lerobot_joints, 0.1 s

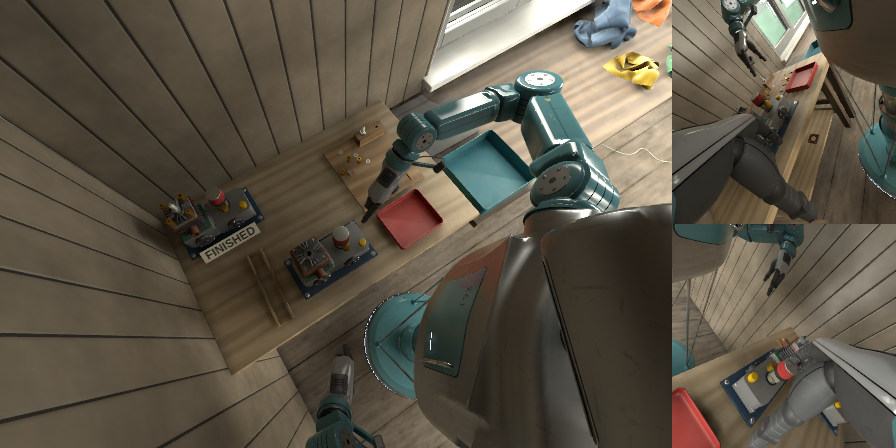R joints 30 72 -39 126 87 -55 -30, 353 -232 216, 3 3 -100, 34 94 4, 71, tips 15 -12 123, 16 106 124, 6 43 75. L joints -5 22 1 138 56 -99 -39, 280 183 173, 0 0 -100, -34 94 0, 64, tips 15 7 124, 15 -100 125, 7 -44 75. Torso joints 406. Base. Camera 303 118 993, 16 -31 -94, -92 -39 -3
{"right_j1.pos": 29.6, "right_j2.pos": 71.7, "right_j3.pos": -38.9, "right_j4.pos": 125.9, "right_j5.pos": 87.2, "right_j6.pos": -54.9, "right_j7.pos": -30.2, "right_grip.pos": 74, "right_thumb_x.pos": 15.5, "right_thumb_y.pos": -11.8, "right_thumb_z.pos": 123.2, "right_index_x.pos": 15.6, "right_index_y.pos": 105.7, "right_index_z.pos": 123.6, "right_middle_x.pos": 6.0, "right_middle_y.pos": 43.3, "right_middle_z.pos": 74.7, "left_j1.pos": -5.2, "left_j2.pos": 22.3, "left_j3.pos": 0.7, "left_j4.pos": 138.4, "left_j5.pos": 55.6, "left_j6.pos": -98.9, "left_j7.pos": -38.8, "left_grip.pos": 67, "left_thumb_x.pos": 15.4, "left_thumb_y.pos": 7.3, "left_thumb_z.pos": 124.2, "left_index_x.pos": 14.8, "left_index_y.pos": -100.3, "left_index_z.pos": 124.9, "left_middle_x.pos": 6.6, "left_middle_y.pos": -43.6, "left_middle_z.pos": 74.5, "t1.pos": 405.5, "forward.pos": 0.0, "left.pos": 0.0, "turn_left.pos": 0.0}

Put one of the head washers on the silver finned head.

{"right_j1.pos": 28.8, "right_j2.pos": 72.4, "right_j3.pos": -38.8, "right_j4.pos": 125.8, "right_j5.pos": 86.0, "right_j6.pos": -53.4, "right_j7.pos": -28.0, "right_grip.pos": 68, "right_thumb_x.pos": 15.5, "right_thumb_y.pos": -6.8, "right_thumb_z.pos": 124.2, "right_index_x.pos": 15.6, "right_index_y.pos": 94.7, "right_index_z.pos": 125.6, "right_middle_x.pos": 6.3, "right_middle_y.pos": 42.8, "right_middle_z.pos": 75.4, "left_j1.pos": -5.2, "left_j2.pos": 22.3, "left_j3.pos": 0.7, "left_j4.pos": 138.4, "left_j5.pos": 55.6, "left_j6.pos": -98.9, "left_j7.pos": -38.8, "left_grip.pos": 67, "left_thumb_x.pos": 15.4, "left_thumb_y.pos": 7.1, "left_thumb_z.pos": 124.3, "left_index_x.pos": 14.8, "left_index_y.pos": -101.0, "left_index_z.pos": 124.7, "left_middle_x.pos": 6.6, "left_middle_y.pos": -43.6, "left_middle_z.pos": 74.7, "t1.pos": 405.6, "forward.pos": 0.0, "left.pos": 0.1, "turn_left.pos": 0.0}
